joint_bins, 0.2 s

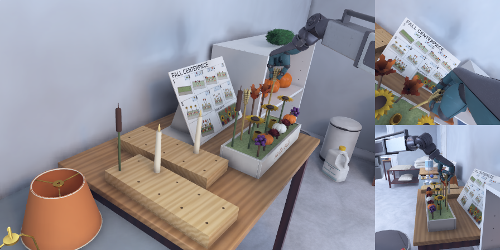R joints 70 94 168 25 -66 -45, 374 -652 270, 0 0 -100, 86 -50 0, 14, tips 15 31 122, 24 62 123, 7 60 123, -8 30 73, -18 31 66. Torso joints 689. Base. Camera 509 574 579, 14 -89 -42, -98 -19 9

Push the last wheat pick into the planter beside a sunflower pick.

128 126 129 129 130 127 0 128 128 128 128 128 128 128 128 128 128 128 128 128 128 128 128 128 128 128
